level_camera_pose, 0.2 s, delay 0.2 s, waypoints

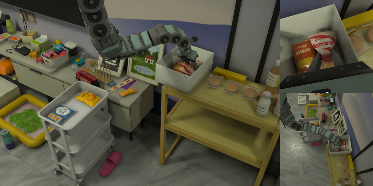R 286 1038 1493, 35 90 26, 73 -9 -67, 37. Base. Camera 1843, -2 64 77, 100 2 0
R571760623535590526573491433037 B500500500

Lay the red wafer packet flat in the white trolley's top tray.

R570750623534590526574491433036
